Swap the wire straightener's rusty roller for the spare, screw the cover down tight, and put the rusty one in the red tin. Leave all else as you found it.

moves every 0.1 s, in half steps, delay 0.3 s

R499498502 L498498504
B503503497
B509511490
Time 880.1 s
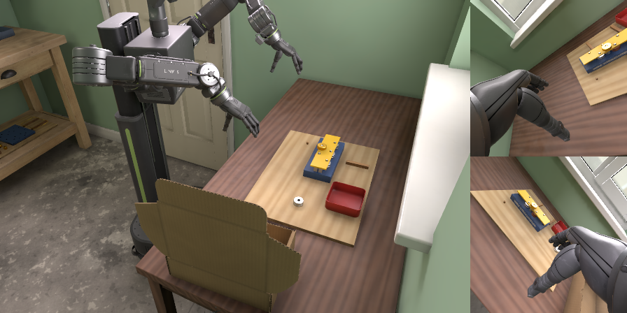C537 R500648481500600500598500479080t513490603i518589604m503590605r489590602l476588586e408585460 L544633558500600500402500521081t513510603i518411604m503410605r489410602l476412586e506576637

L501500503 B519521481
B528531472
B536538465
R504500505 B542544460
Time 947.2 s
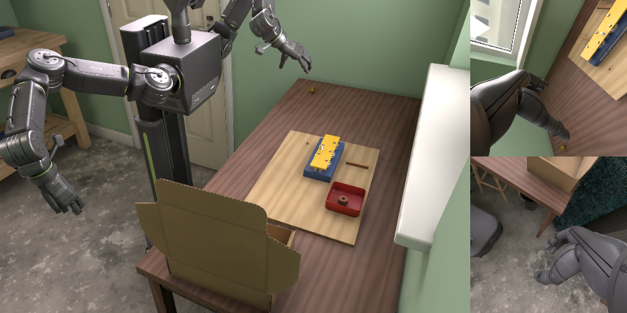C537 R386658415468585542574550455043t513511604i520567605m505567605r492534556l482533550e369593478 L549627546518590538410500543081t513510603i518411604m503410605r489410602l476412586e523558613

hold
hold
hold
hold
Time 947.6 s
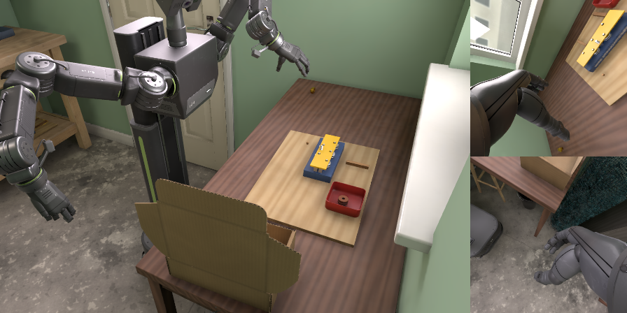C537 R384657411468585542573550455043t513511604i520567605m505567605r492534556l482533550e365593472 L547627542518591538410500543081t513510603i518411604m503410605r489410602l476412586e520559607

hold
hold
hold
hold
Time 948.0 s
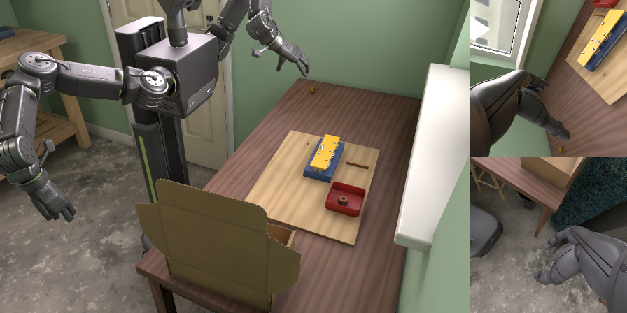C537 R384658411468585542573550455043t513511604i520567605m505567605r492534556l482533550e366593472 L547627542518591538410500543081t513510603i518411604m503410605r489410602l476412586e520558606

hold
hold
hold
Li501500500r500509501l500502501
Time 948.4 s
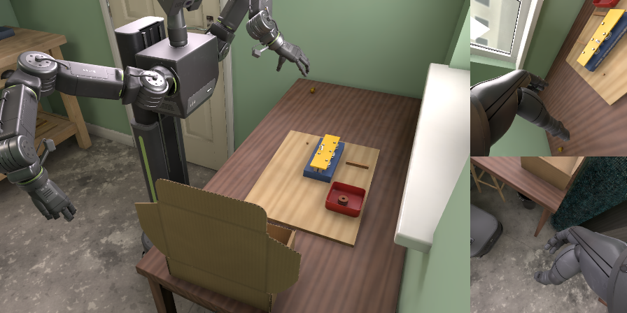C537 R384657411468585542573550454043t513511604i520567605m505567605r492534556l482533550e366593472 L547627542518591538410500543081t513510603i518411604m503410605r489410602l476412586e520558607

Lm501500500r500536496l502520506
Li502500500m502500500r502554473l505545497
Lr502544457l506552473
Lr502521462l504533460
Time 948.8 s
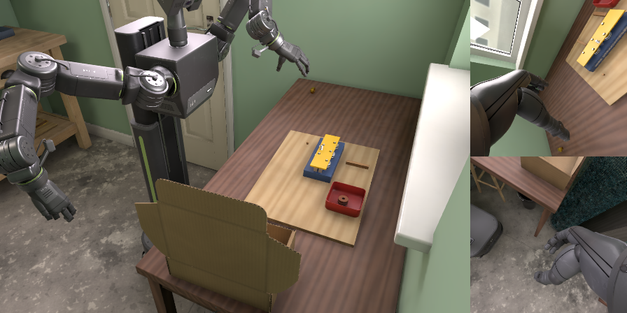C537 R384657411468585542573550455043t513511604i520567605m505567605r492534556l482533550e366593472 L547627542518591538410500543081t513510603i518411604m503410605r489416603l476414587e520558607

hold
Lr500500494l500500488
Li500501500r500499496l500499496
L523512517497500501500t500495501i500508501m500505500
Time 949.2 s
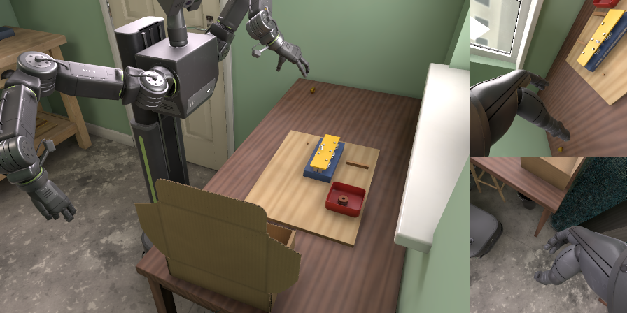C537 R384657411468585542573550455043t513511604i520567605m505567605r492534556l482533550e366593472 L547627542518591538410500543081t513510603i520411604m505410605r491467561l482468558e520558607

L557530537494500503500
L589548558490500506500m500505500r500500499
L601558571487502507500t500495500m500505500
L599562579486502504500t500492501i500503500m500503500r500500499l500500499e548586598
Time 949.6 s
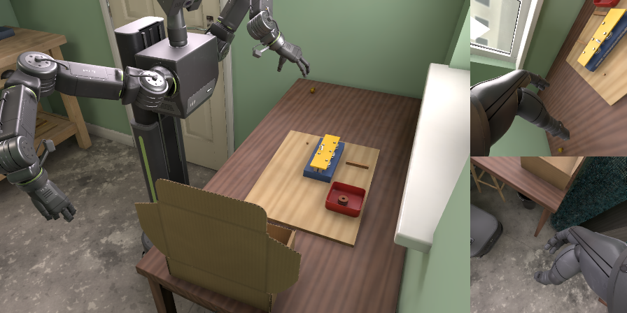C537 R384658411468585542573550455043t513511604i520567605m505567605r492534556l482533550e366593472 L549628543518591538410500543081t513508604i520416605m505413605r491466556l482467551e520559607

L592562582486502504500t500480501i500509501m500508500r500500498l500500498e546608606
L587562588486500504500t500495500i500502500m500503500r500500499l501500500e535622613
L581562595486500504500t500505499i500497500m500499500r500500501e520638617
L572562603486500506500m500497500r500500501l500500501e500648615
